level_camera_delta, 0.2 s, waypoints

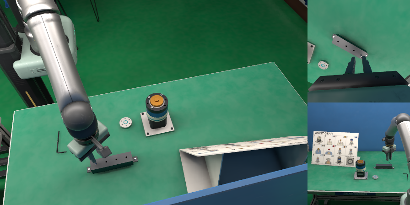R -194 734 358, 0 100 0, -65 0 -76, 21. Camera 827, -1 79 61, 100 2 0

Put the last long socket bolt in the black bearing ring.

R495504494500499500500
